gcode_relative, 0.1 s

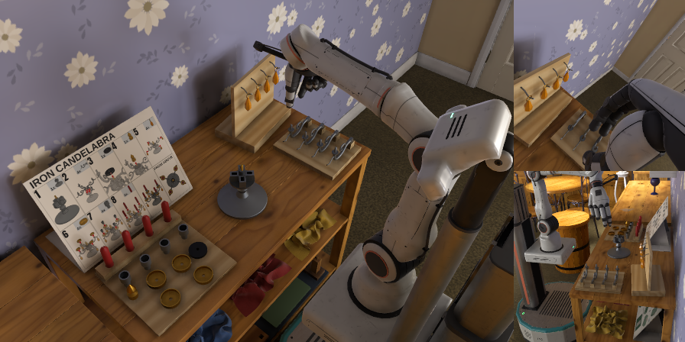R 531 -205 311, 13 3 -99, 25 -97 1, 35, tips 22 35 177, 34 90 178, 9 93 178, -14 57 94, -31 55 85. Base. Camera -103 727 1154, 44 -53 -72, -76 -65 1

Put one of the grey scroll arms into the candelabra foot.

G91 G1 X0.7 Y-12.6 Z-8.1 A0.1 B-0.7 C-6.8 S24.8
M100 (thumb) 0.0 -1.2 -0.5
M100 (index) 0.0 -1.1 -0.4
M100 (middle) 0.2 1.5 -0.4
